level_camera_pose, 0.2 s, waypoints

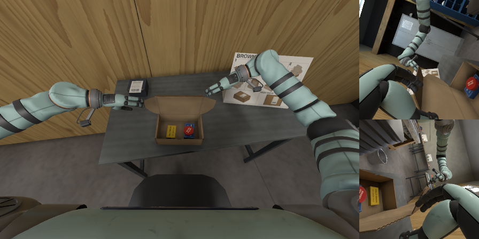R 148 377 394, -46 85 26, -81 -28 -51, 49, tips 13 8 105, 18 70 105, 3 70 105. L -174 367 303, 45 82 36, -88 46 6, 49, tips 12 -9 104, 18 -70 105, 4 -70 105. Base. Head 0 53. Camera 1424, 0 83 55, 100 0 0
R537594349454585526419472449049t500500500i500500500m500500500 L457592326545582536412546506049t500500500i500500500m500500500 B500500500 E500500

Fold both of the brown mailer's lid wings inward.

Rt500499500m500501500 L458592332546582533411541521049m499500500
